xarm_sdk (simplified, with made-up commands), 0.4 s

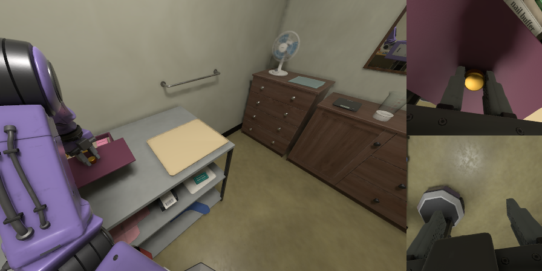R 487 -470 303, 0 0 -100, 0 -100 0, 94. L 277 600 163, 0 -1 -100, 100 6 0, 29. Base. Camera 129 34 596, 70 31 -65, 40 -92 0
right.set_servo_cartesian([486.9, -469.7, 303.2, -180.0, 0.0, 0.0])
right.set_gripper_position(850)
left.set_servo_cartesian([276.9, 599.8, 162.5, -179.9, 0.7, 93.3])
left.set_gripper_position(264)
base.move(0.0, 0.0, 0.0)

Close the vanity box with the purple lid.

right.set_servo_cartesian([486.5, -469.6, 303.6, -180.0, 0.0, 0.0])
left.set_servo_cartesian([296.6, 708.8, 169.3, -180.0, 0.0, 91.3])
left.set_gripper_position(187)
base.move(0.2, 0.0, 0.0)
